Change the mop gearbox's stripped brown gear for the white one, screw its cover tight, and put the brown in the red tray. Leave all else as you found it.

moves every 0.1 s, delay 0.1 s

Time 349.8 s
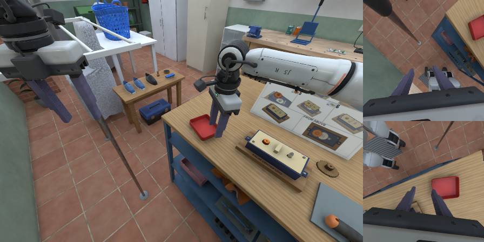C545 R533600338500600500482500598054e593534294 L437564316501600500599499514064e381521272

R502500500
R501500500 L501500500
hold
L500500500
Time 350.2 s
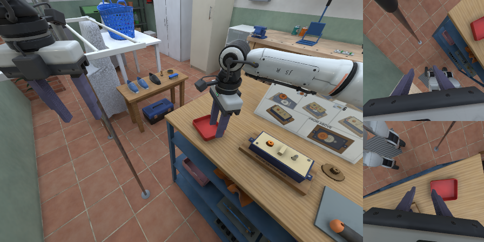C545 R533600338500600500482500598054e594534293 L437564317500600500599500514064e381521273

hold
hold
R518501496
R536501491500500500497
R546501488
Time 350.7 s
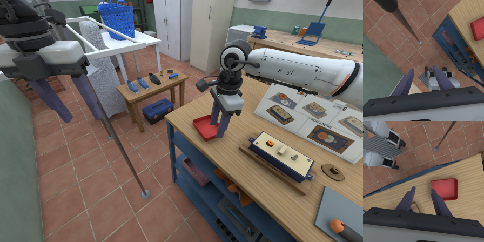C545 R539600337500600500482500598054e601534289 L437564317500600500599500514064e381521273

R548501487
R549502487
R549502487
R549502488
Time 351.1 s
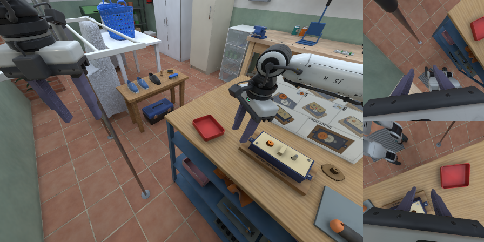C545 R560601331499600501482499598051e617535277 L437564317500600500599500514064e381521273

R549502488
R549502487
R549501487499500499496
R549501487e519498468
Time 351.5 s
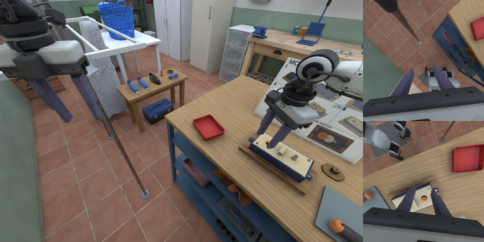C545 R582601326499600500482500598051e628536263 L437564317500600500599500514064e381521273

R549502487500500500495
R549502488
R549502488
R549501488
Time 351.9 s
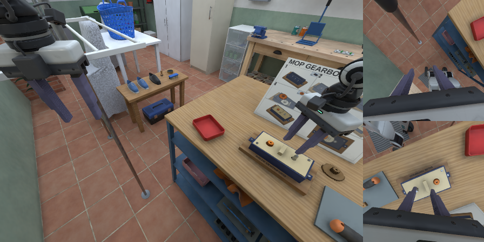C545 R604602320499600500482499598046e634537249 L437564317500600500599500514064e381521273

R549501487
R549502487
R549502488500500499497
R549502488
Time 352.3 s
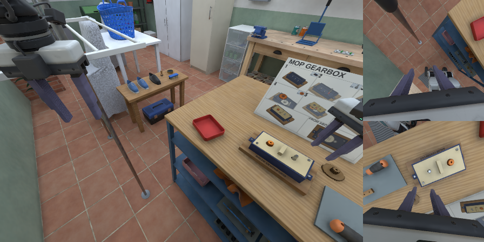C545 R626603315499600500482499598043e637538239 L437564317500600500599500514064e381521273

R547503488
R535509491
R521514495
R509511498
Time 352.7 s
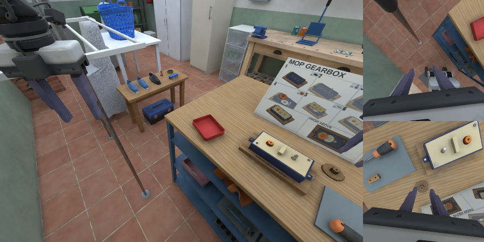C545 R642605310499600500482499598043e638538235 L437564317500600500599500514064e381521273

hold
hold
hold
R500510501
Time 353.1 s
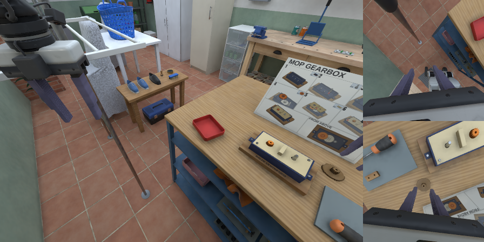C545 R645607310500600500482500598043e638538235 L437564317500600500599500514064e381521273

R501520502
R500525501
R500526500
R500525500
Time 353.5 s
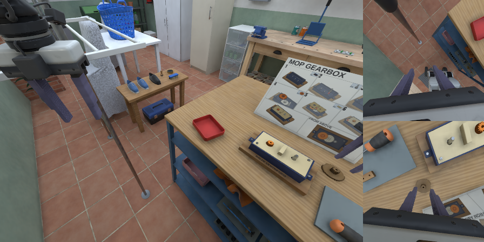C545 R645616310500600500482500598043e638540236 L437564317500600500599500514064e381521273

R500521500
R500517500
R500512500
R500507500
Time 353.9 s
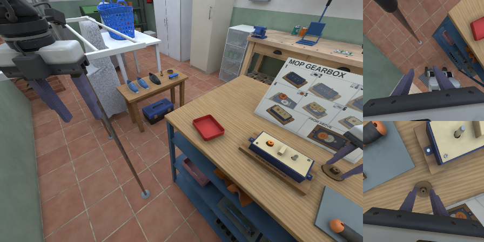C545 R645625310500600500482500598043e638541237 L437564317500600500599500514064e381521273

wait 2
R500499500500500500460
R500499500500500500460
R500500500500500500460
R500500500
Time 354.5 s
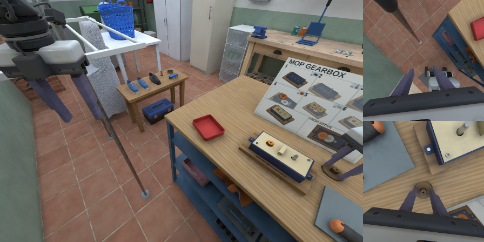C545 R645626310500600500482500598043e638541237 L437564317500600500599500514064e381521273

R500500500500500500463
hold
hold
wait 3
R500490500
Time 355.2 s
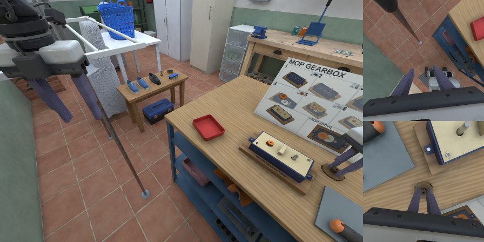C545 R645626310500600500482500598019e638541237 L437564317500600500599500514064e381521273

R500478500
R500464500
R498456500e501491497
R489456505e499490504 Le500498500
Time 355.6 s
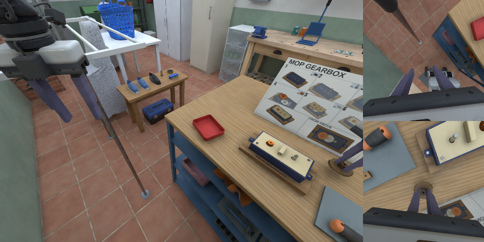C545 R645612310500600501482499598019e638539235 L437565317500600500599500514064e381521273

R476464512
R464479518
R456493521
R453500523
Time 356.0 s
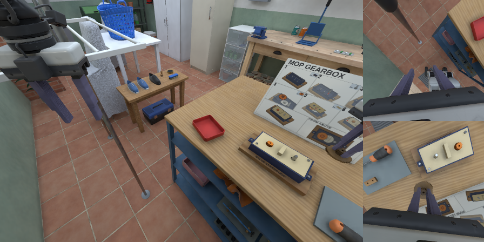C545 R630602317500600500482500598019e637538242 L437565317500600500599500514064e381522273

R452501523
R452501523e489496531 Le500500499
R452501523
R453500524
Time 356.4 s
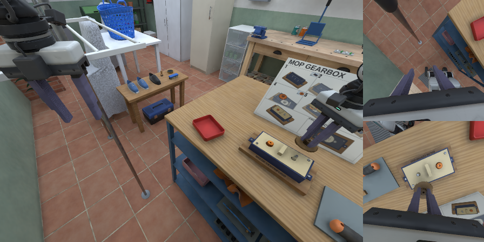C545 R609601328500600500482500598019e631536256 L437564317500600500599500514064e381521273

R453501523
R453501523
R452500523
R452500523
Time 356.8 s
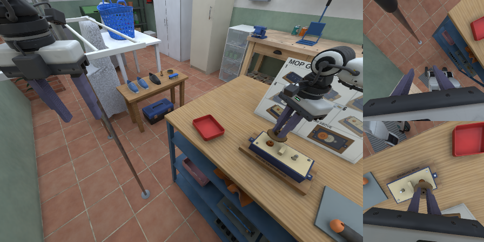C545 R587602338500600500482500598019e622536271 L437564317500600500599500514064e381521273

R453500523
R453500523
R452500523
R452501523e462496527
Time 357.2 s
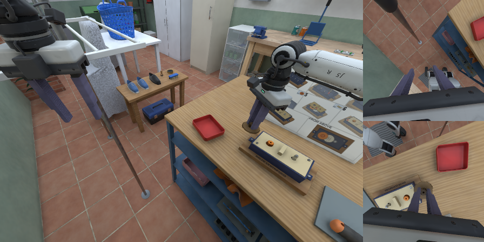C545 R566602348500600500482500598019e607536285 L437564317500600500599500514064e381521273

R453501523
R453500524
R453501524
R455503523
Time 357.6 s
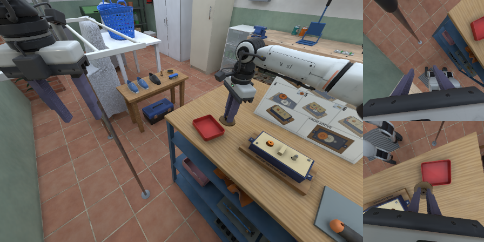C545 R545602359500600499482501598019e586535296 L437564317500600500599500514064e381521273

R459507520
R475516513501500500500
R491522505
R500516502
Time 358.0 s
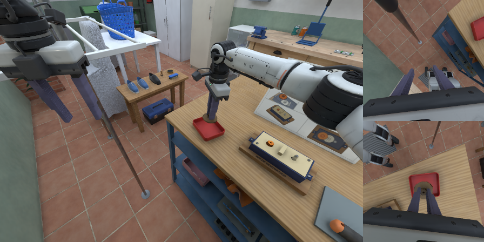C545 R533609364500600500482500598019e571539300 L437564317500600500599500514064e381521272

hold
hold
hold
hold
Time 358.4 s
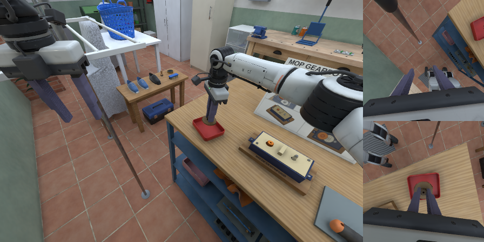C545 R533610364500600500482500598019e571540300 L437564317500600500599500514064e381521272

hold
hold
R501500500
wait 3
R500509501
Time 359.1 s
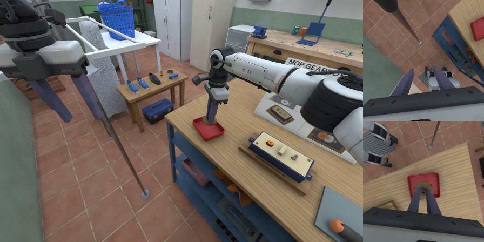C545 R534610364500600500482500598019e572540300 L437564317500600500599500514064e381521272

R500518502
R499524501
R500525500
R500520500
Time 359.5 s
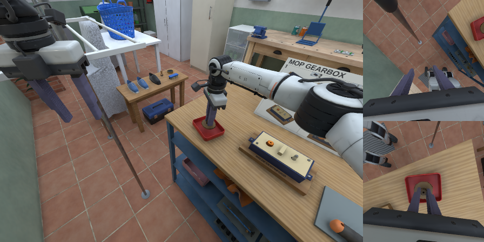C545 R533618365500600500482500598019e570543299 L437564317500600500599500514064e381521272

R500513500
R500510500
R500508500
R500504501
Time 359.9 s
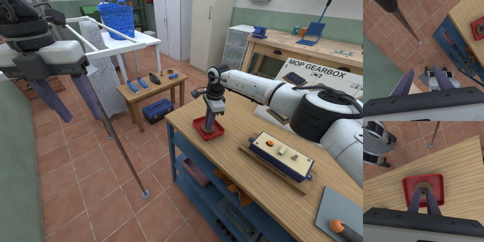C545 R534625365500600500482500598019e569547299 L437564317500600500599500514064e381521272

hold
R500500500
hold
R500500500500500500526
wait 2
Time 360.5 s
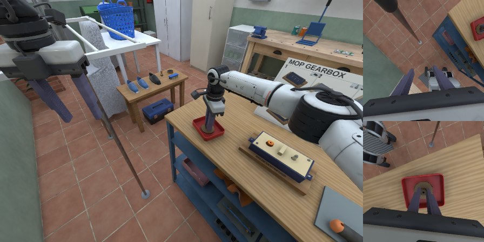C545 R534625365500600500482500598019e569547299 L437564317500600500599500514064e381521272

hold
hold
hold
R500498500
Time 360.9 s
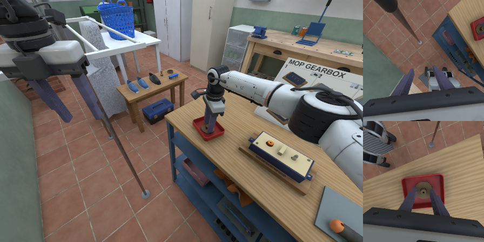C545 R533625365500600500482500598045e569547299 L437564317500600500599500514064e381521272

R500489500
R500478500
R500465500
R500456498500500500508
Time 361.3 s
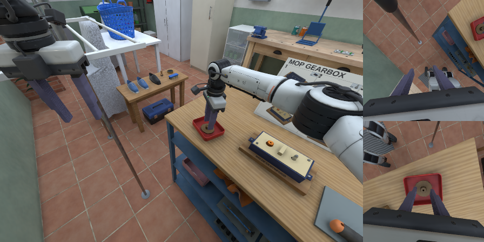C545 R533616365500600500482500598045e570542300 L437564317500600500599500514064e381521272

R499453492
R497455484499500500537
R495461473
R492467463500500500540
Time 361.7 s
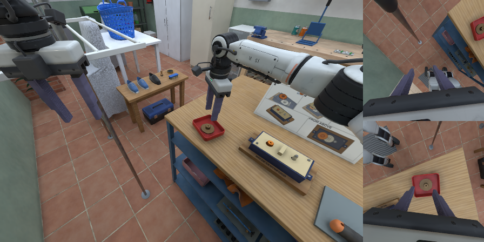C545 R532596358500600500482500598082e578532298 L437564317500600500599500514064e381521272

R491472458500500500527
R491475457499500500527
R492478462
R493483469
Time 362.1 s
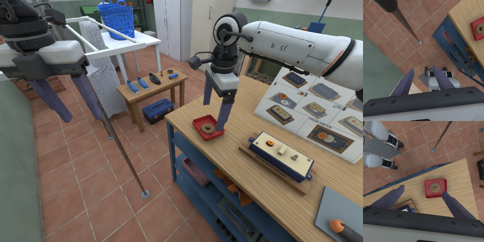C545 R528584340500600501482499598128e588527295 L437564317500600500599500514064e381521273

R496490482
hold
hold
hold
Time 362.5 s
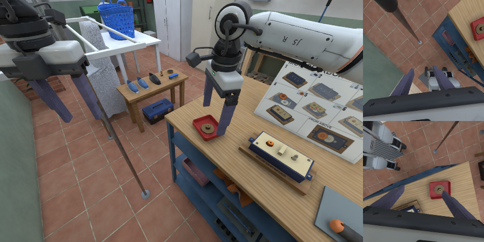C545 R527582335500600500482499598128e589525294 L437564317500600500599500514064e381521272

hold
hold
R499501500
hold
hold
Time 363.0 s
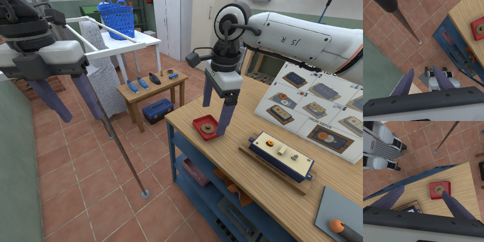C545 R527582335500600500482500598128e589526294 L437564317500600500599500514064e381521272

hold
hold
hold
hold
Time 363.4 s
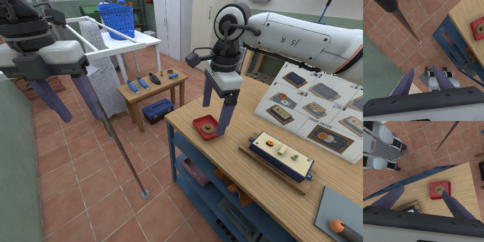C545 R527582335500600500482500598128e589526294 L437564317500600500599500514064e381521272

hold
hold
hold
hold
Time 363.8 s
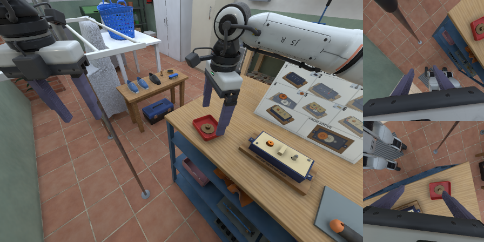C545 R527582335500600500482500598128e589526294 L437564317500600500599500514064e381521272

done
